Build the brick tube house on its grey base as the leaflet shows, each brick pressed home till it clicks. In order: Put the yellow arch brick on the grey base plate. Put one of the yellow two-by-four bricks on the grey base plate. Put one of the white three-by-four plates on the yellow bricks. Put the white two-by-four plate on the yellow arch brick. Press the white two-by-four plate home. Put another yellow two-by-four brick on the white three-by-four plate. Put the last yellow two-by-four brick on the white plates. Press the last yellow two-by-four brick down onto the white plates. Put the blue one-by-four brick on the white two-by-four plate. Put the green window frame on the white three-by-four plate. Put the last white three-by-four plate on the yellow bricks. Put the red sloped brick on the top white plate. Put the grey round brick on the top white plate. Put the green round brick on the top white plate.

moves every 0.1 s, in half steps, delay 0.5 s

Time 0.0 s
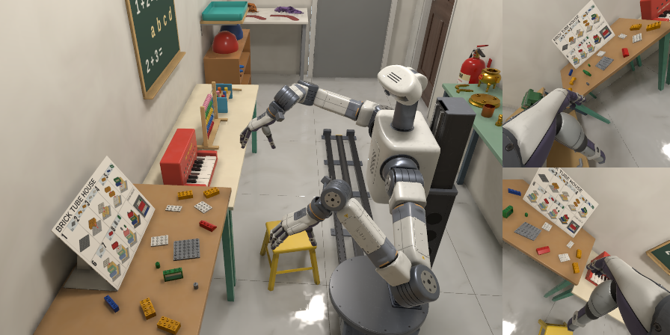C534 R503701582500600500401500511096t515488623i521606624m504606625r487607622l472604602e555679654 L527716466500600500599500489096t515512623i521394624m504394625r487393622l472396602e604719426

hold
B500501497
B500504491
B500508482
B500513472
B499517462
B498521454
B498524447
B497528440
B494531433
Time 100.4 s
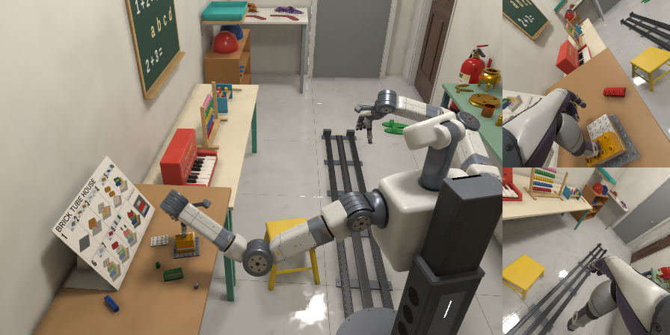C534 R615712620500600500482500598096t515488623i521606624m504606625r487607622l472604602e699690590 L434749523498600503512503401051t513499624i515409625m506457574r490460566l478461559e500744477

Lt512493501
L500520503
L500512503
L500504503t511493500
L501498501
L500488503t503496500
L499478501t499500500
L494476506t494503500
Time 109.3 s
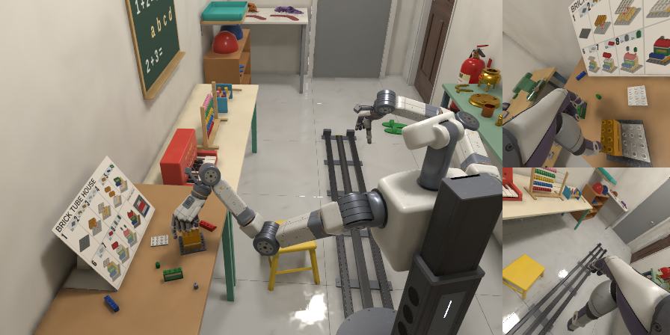C534 R615712620500600500482500598096t515488623i521606624m504606625r487607622l472604602e699690590 L437742509496600497568505573050t515498624i515409625m506457574r490460566l478461559e510755513

L503504486499442499500e494436538
L504508487499452499500e493448527
L503514491500464500500e495466514
L501516496500480500500e500484508
L500514497500492500500e503492508
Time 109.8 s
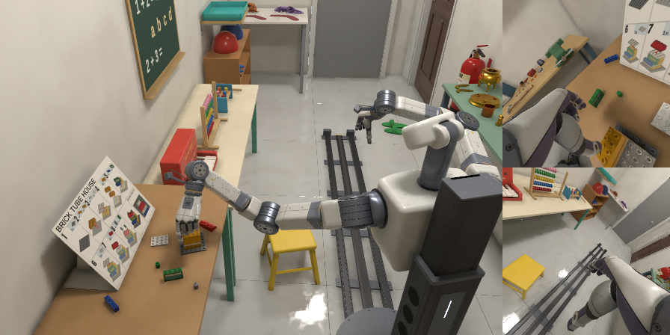C534 R615713620500600500482500598096t515488623i521606624m504606625r487607622l472604602e699690590 L438742506499600495520505598050t515498624i515409625m506457574r490460566l478461559e511744528

L501514499e507498510
L500514500e507498510
L500514500e509498511
L500516500e507500510
L500516500e507498510
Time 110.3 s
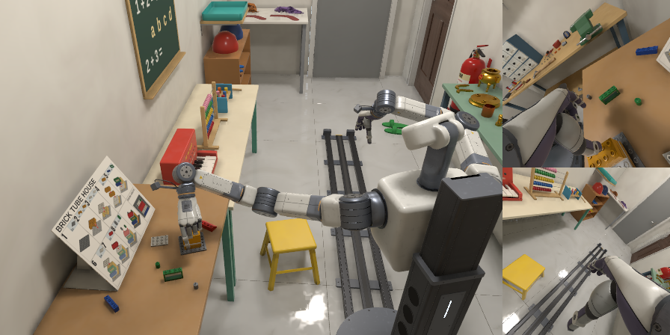C534 R615712620500600500482500598096t515488623i521606624m504606625r487607622l472604602e699690590 L439745503501600495482505598050t515498624i515409625m506457574r490460566l478461559e509733534

L499520501e507498510
L499526501e509500511
L499532504t500498500e510506510
L497534506t501497501e509510506
Lt500496501
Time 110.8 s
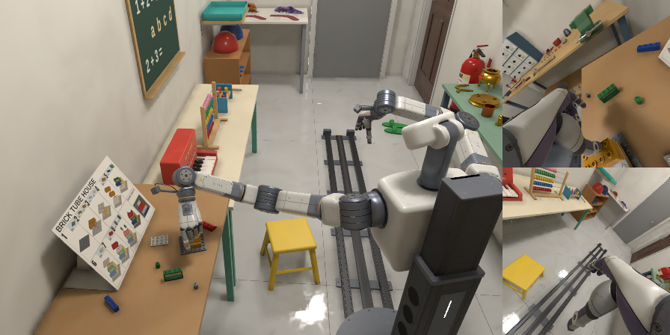C534 R615712620500600500482500598096t515488623i521606624m504606625r487607622l472604602e699690590 L439748503501600495481505598051t515498624i515409625m506457574r490460566l478461559e511732537

Lt500495501
Lt500494501
hold
Lt501493501
hold
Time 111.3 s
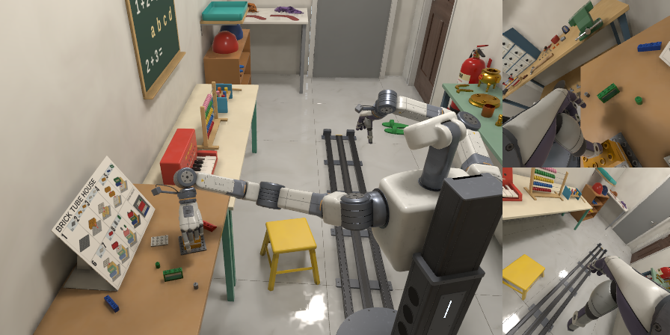C534 R616712620500600500482500598096t515488623i521606624m504606625r487607622l472604602e699690590 L440749502499600498480502598053t515501624i515409625m506457574r490460566l478461559e512729539

Lt501493501
Lt501492501
L496526507
L496518507t501492502e507506504
L497512506t500492502e506496508
L499504504e506490511
L499500501e503490508
L499494501t500495500e502488507
L500490500t501498499e500486506
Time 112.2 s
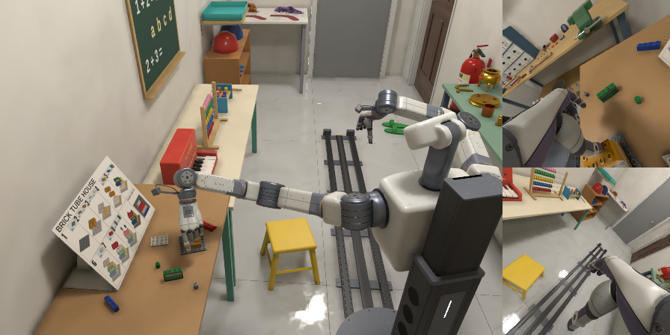C534 R616712620500600500482500598096t515488623i521606624m504606625r487607622l472604602e699690590 L440749502499600499480501598051t515499624i515409625m506457574r490460566l478461559e512729539

L500488500t500503499e500484506
L501490504497498500500t500505499e503482508
L502494513497496500500t499505499e502478510
L502496518500494500500e503478508
L503498520500492500500e504482507
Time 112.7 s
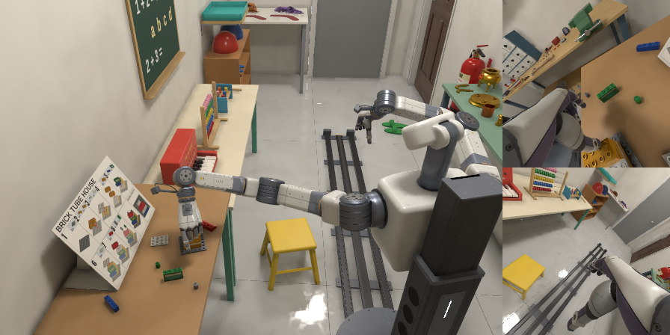C534 R615712620500600500482500598096t515488623i521606624m504606625r487607622l472604602e699690590 L439748503501600496481504598045t515492626i515409625m506457574r490460566l478461559e513725542

L503500514
L500504506
hold
hold
hold
